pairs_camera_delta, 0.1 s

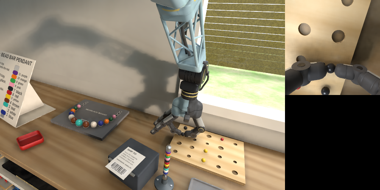R 164 163 722, -4 89 45, -96 -16 24, 11, tips 0 -21 158, 30 117 164, 0 13 160, -30 118 163. Camera 480, 3 -90 -44

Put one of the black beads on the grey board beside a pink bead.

position x=+0 y=-9 z=-4 grip=-11 thumb thumb_x=+0 thumb_y=+1 thumb_z=-1 index index_x=+0 index_y=-3 index_z=+2 middle middle_x=+0 middle_y=-3 middle_z=-1 ring ring_x=+0 ring_y=-4 ring_z=+3
